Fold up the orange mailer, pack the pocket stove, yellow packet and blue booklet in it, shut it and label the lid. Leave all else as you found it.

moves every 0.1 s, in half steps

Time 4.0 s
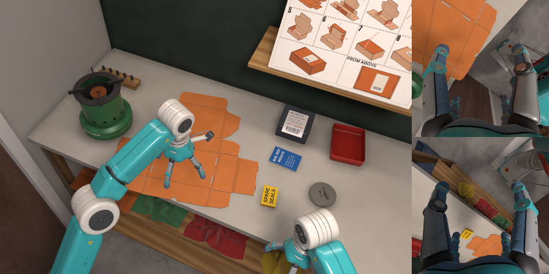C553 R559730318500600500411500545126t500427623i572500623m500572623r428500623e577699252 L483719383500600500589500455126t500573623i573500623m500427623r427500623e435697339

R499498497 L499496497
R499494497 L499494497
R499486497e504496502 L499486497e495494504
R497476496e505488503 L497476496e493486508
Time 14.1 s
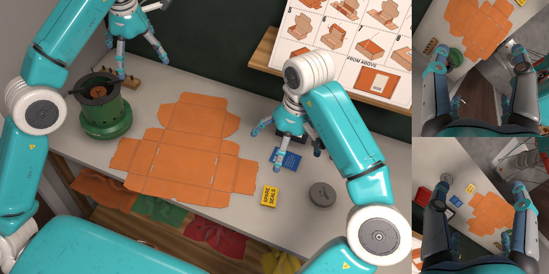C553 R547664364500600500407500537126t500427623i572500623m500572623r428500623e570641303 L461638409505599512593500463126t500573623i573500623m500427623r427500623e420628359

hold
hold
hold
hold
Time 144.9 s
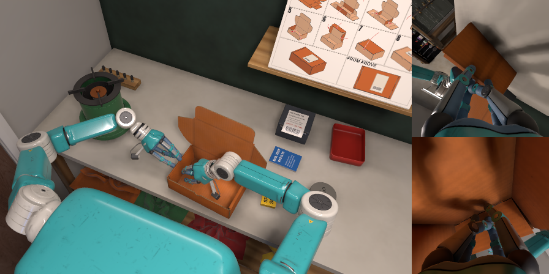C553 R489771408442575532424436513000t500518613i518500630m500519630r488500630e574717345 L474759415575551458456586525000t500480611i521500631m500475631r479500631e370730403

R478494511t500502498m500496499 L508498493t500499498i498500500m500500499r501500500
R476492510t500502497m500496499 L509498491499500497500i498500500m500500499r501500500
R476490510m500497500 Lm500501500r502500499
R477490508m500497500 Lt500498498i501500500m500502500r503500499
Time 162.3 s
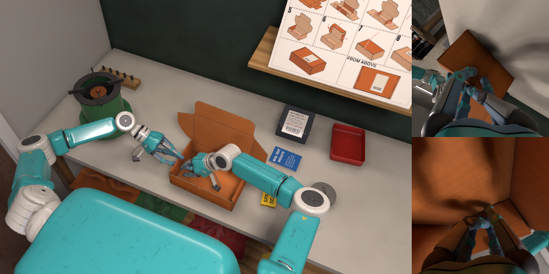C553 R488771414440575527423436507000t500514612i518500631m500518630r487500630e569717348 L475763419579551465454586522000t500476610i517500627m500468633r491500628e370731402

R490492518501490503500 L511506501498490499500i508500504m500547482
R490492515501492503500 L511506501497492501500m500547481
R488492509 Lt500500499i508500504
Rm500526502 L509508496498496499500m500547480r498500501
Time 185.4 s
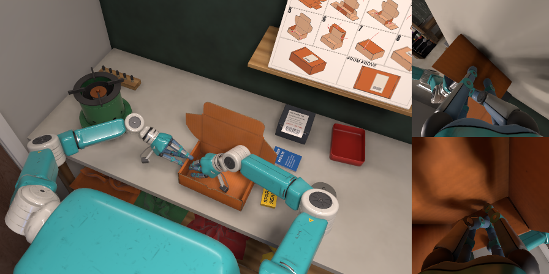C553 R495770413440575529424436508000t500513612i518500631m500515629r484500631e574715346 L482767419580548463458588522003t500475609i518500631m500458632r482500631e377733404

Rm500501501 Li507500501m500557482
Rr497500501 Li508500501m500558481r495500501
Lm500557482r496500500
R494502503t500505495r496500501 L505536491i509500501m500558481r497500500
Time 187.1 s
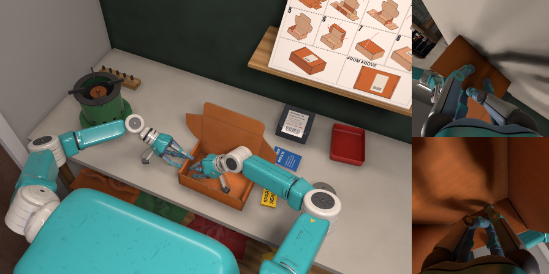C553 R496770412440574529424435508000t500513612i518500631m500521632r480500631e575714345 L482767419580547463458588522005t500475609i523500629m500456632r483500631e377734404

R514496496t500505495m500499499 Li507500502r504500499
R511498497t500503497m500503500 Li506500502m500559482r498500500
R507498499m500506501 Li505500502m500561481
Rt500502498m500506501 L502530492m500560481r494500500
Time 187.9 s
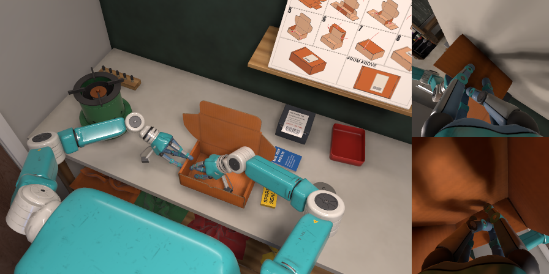C553 R498770412440574529424435508000t500519610i518500631m500527632r480500631e577714344 L482766419579549462456587522000t500475609i524500631m500463633r486500630e377732405

Rm500499500 L497494496i501500500
Rm500497500 L500490496i499500500m500552480
L500484496r494500500
Rt500501499m500497500 L500478496i498500500r493500501
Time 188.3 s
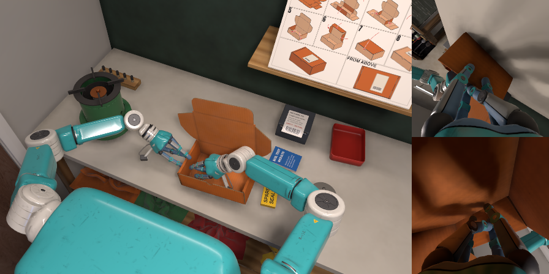C553 R498770412440574529424435508000t500519610i517500631m500528632r480500631e577713344 L481763419578550463454586522000t500477611i524500631m500473632r487500630e376729406

L499476497i497500500r492500501
L498484499t500499499i497500500m500542479r492500500
Rm500496499 L498492499t500499498i496500499m500516494r495500501
Rt500502498 Lt500499498i496500499m500504498r498500500
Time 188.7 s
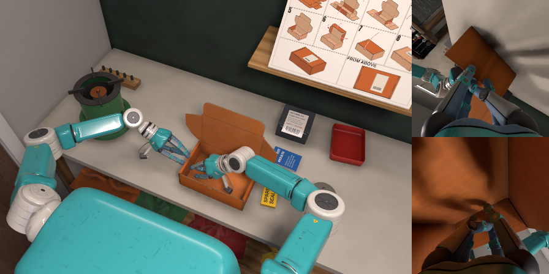C553 R498770412440574529424435508000t500519610i517500631m500528632r480500631e577713344 L481760419578550463455587522000t500481613i520500631m500479630r482500631e375728406

Rt500501498m500497499 Li497500499m500498500
Rm500498499 Lt500498497m500499500
Rt500501498 Lt500499498
Rt500502498m500499499
Rt500501499m500499499 Lt500499499
Rt500502498
Rt500501499m500500499 L500498496
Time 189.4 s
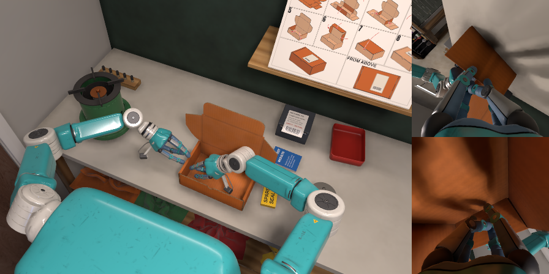C553 R498770412440574529424435508000t500518610i517500631m500527632r480500631e577713344 L481760419578550463455587522000t500479611i518500630m500475631r482500631e375728406

Rt500501498m500500499
Rt500501499m500500499
Rt500501499m500500499
Rm500501499
R498498499t500500499m500501499
R494498506m500501499 L501498498
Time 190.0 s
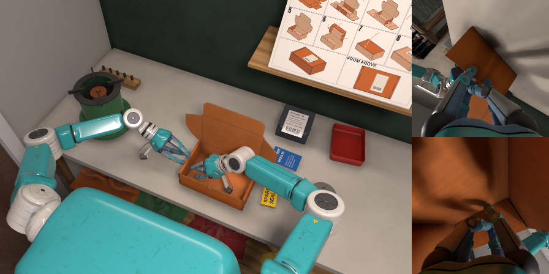C553 R498770412440574529424435508000t500517610i517500631m500527632r480500631e577714344 L481760418578550463455587522000t500479611i518500630m500475631r482500631e375728406

R490500510t500501499m500501499 L504498497
R488498509t500499500m500501499 L505498496
R485498508t500501499m500502498 L507498495
R480500507t500501499m500502498 L509500496
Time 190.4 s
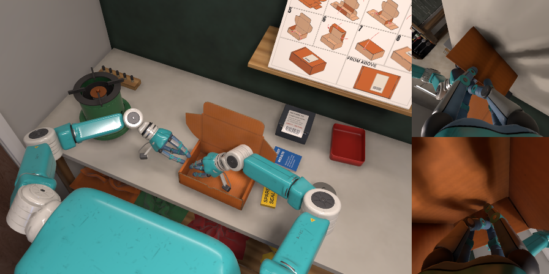C553 R496770414440574529424435508000t500516610i517500631m500519631r480500631e575714345 L482760418578550463455586522000t500479611i517500630m500475631r482500631e375728406

R481502506t500501500m500505498 L512500495r501500500
R488500505t500499502m500509500 L513500493
Rt500501500m500506501 L515500492m500503500
Rt500500501
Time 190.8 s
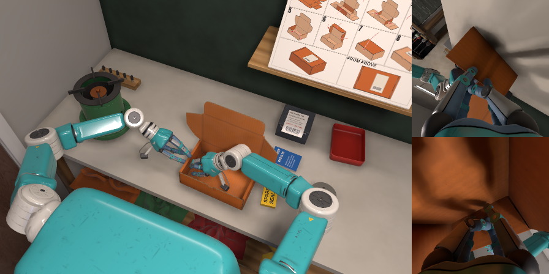C553 R496770414440575529424436508000t500517610i517500631m500517627r480500631e574714346 L482760419578550463455586522000t500479611i517500630m500475631r482500631e376728406

R490500501t500498502m500506502
Rt500501499 Lm500503499
Rt500501500 Li502500501r499500500
L511502492
R490496501t500500501 Li503500501r500500499
R488490500t500500499 L512504491
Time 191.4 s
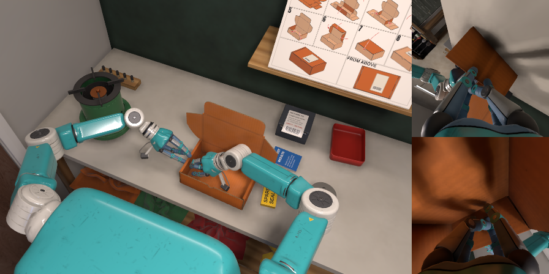C553 R496770414440575529424436508000t500516611i517500631m500517627r480500631e574714346 L482760419578550463455586522000t500479611i516500631m500475631r482500631e376728406

R488486500t500500499 L509504491m500503500r501500500
R487484502t500499501 L509504491t500498499r502500500
Rt500501500m500505502 Lt500499499
Rm500506502 Li504500501m500503500r499500500
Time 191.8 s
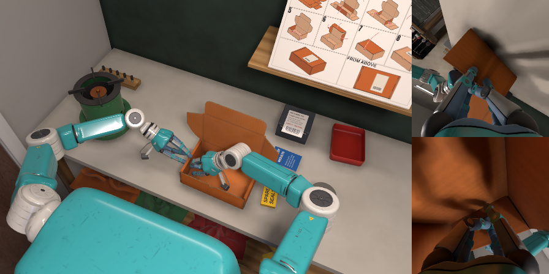C553 R496769414440575529424436509000t500515611i517500631m500515627r480500631e574713346 L483761419578550463455586522000t500479611i517500631m500474631r484500630e377729406

Rt500502499m500502501 Lt500499499
Rt500500501 Lm500505499
Rt500502498m500505502 Li505500501m500506499r499500500
Rm500499500 Lm500507499
R487492502m500498500 L505500491m500508499
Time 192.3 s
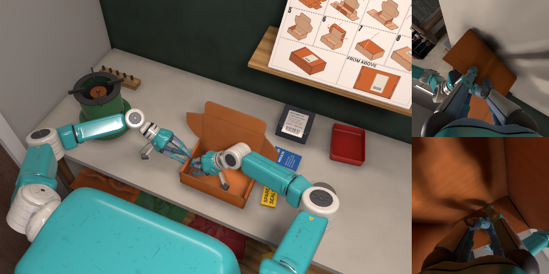C553 R496769414440575528424436508000t500514612i517500631m500515627r480500631e574713346 L483761419578550463455586522000t500479611i517500631m500474632r484500630e376729406

R481492506t500503498m500497499 L496500495
R473494508502498501500t500502499m500496499 L485500499m500509498r500500501
R470496509m500499500 L479500500500498500500t500499499
R471498507t500502498m500492497 L478500499i506500500m500510498r498500501
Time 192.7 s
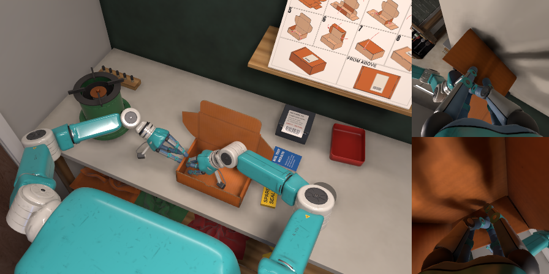C553 R492769416440575528424436507000t500514612i517500631m500516627r480500631e571714348 L478761420578550464454586521000t500480612i517500631m500475631r485500630e374729405

R474498506501498503500m500493498 L478500499500498500500i506500500m500511497r497500501e481494494
R476498507t500503497m500492497 L478498502i505500500m500512497r492500502e482494495
R476498507t500503498m500494498 L486498501t500499499i505500500m500513497e489498496
R478498506500498500500m500500501 L493498501498500499500i506500500m500513497r495500501e495500497
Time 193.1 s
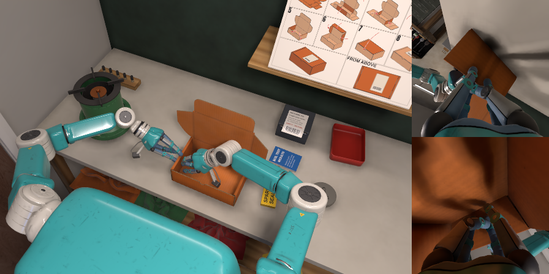C553 R488770417439574528424435507000t500514612i517500631m500515627r480500631e567715350 L474761421579550464454586521000t500480612i517500631m500476631r482500631e370728404

R491496500m500500501 L496496498t500499499i506500500m500513497
R500496496m500502501 L500494496i506500499m500513496r498500500
R507496492m500499499 L500496496t500499499i506500499m500514496r497500500
R509494491 L498496499i507500499m500514496r496500500
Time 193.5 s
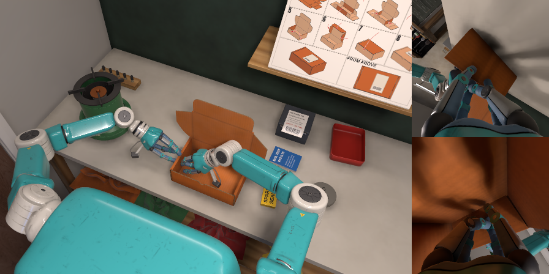C553 R488769416439574527424435506000t500515611i517500631m500518628r480500631e568715350 L474761421579550464455587520000t500481612i520500630m500478630r481500631e369727404

R511496492m500498499 L496496500t500499499i503500500m500506498r497500500
R513496493t500502499m500504500e512492495 L495496502i498500501m500501499r501500500
Rt500501500m500506501 Lt500500499i501500501m500499499r503500500
Rt500501500 Li498500501
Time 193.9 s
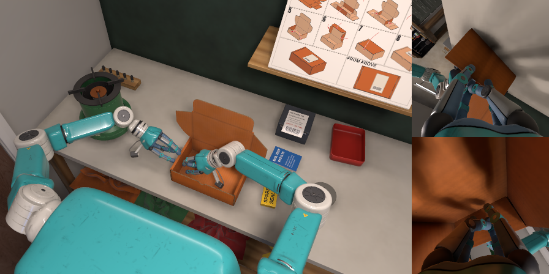C553 R490769416439574527424435506000t500517611i517500631m500522629r480500631e570714349 L473761422579550464455587520000t500480611i522500631m500476630r480500631e369727404

R499498497t500502500m500502500 Li496500500
Rt500503499m500500501 Lt500500499i495500499
R506492497499504497500t500503499m500499501 L499492497502498505500
R525474495492516493500t500503499m500498501 L499474493502486522500t500499499
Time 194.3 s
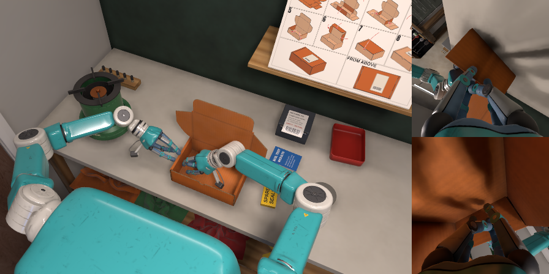C553 R491768415440575528424436509000t500519610i517500631m500524630r480500631e570713349 L473760421578553466451585520000t500480611i518500630m500477630r482500631e369726404

R543452492484526487500t500503499 L500454491501476535500m500501500
R552436480479534484500m500498500 L502444488501470544500
R554428472478538481500t500502499 L502444483502468547500t500498500m500502500
R553424470477538480500m500498500 L501448478501468548500
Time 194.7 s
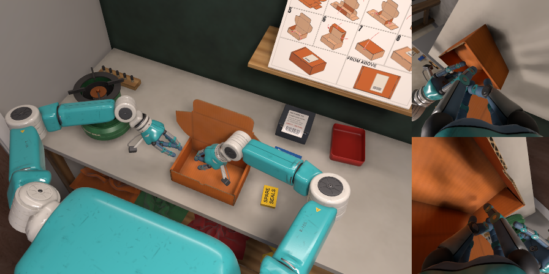C553 R503755411457586529423449538000t500521611i517500631m500524631r480500631e576697347 L473749419562577483423564507000t500479611i518500630m500476630r482500631e369707410

R550426466476538482500 L496456473501468548500
R549438456476540482500e511424483 L492466464501468548500
R550450445475540479500e511428479 L488474455501466548500
R550466434475540479500e513440475 L486478451501466548500t500500499
